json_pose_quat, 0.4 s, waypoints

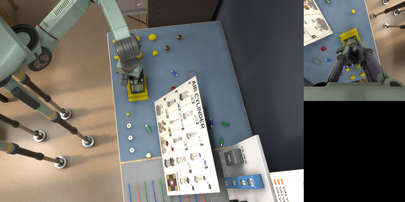R 462 -340 987, 0 0 -100, -54 84 0, 25. Base. Camera 224 -694 1938, 24 23 -95, 74 -68 2
{"arm": {"position": [0.462, -0.340, 0.987], "rotation": [0.000, -0.284, 0.959, 0.001], "gripper": 0.025}, "base": [0.000, 0.000, 0.000]}

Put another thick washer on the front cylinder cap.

{"arm": {"position": [0.442, -0.358, 1.005], "rotation": [0.000, -0.254, 0.967, 0.000], "gripper": 0.034}}
